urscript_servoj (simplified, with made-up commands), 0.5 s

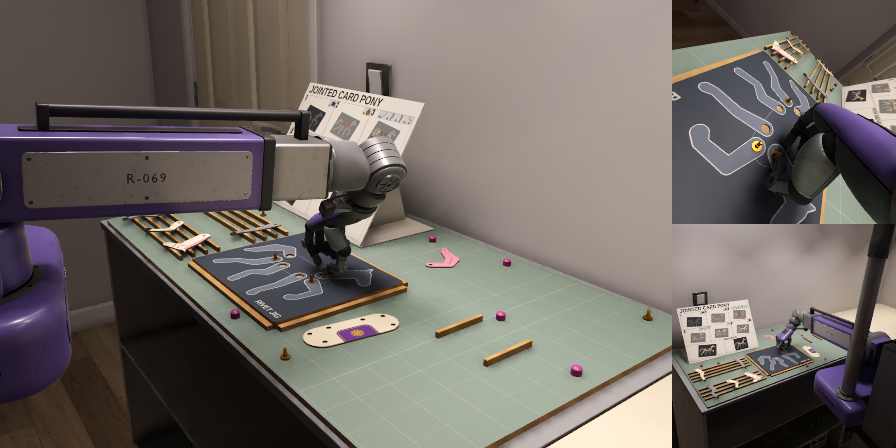R joints -4 84 66 36 -92 -102, 549 147 30, 0 0 -100, -26 97 0, 5, tips 18 30 104, 18 65 105, 7 36 86, -9 31 79, -18 32 71. Torso joints 697. Base. Camera 172 -757 452, 38 86 -33, 91 -40 0
servoj([-0.0771, 1.4668, 0.066, 0.6356, -1.5975, -1.7800])
rq_move(241)
set_thumb([0.018, 0.030, 0.104])
set_index([0.018, 0.065, 0.105])
set_middle([0.007, 0.036, 0.086])
set_ring([-0.009, 0.031, 0.079])
set_little([-0.018, 0.032, 0.071])
set_torso([0.697])
set_base([0.000, 0.000, 0.0000])

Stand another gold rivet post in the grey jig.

servoj([-0.0772, 1.4504, 0.067, 0.6347, -1.5830, -1.7906])
rq_move(255)
set_thumb([0.018, 0.034, 0.104])
set_index([0.019, 0.060, 0.104])
set_ring([-0.009, 0.031, 0.078])
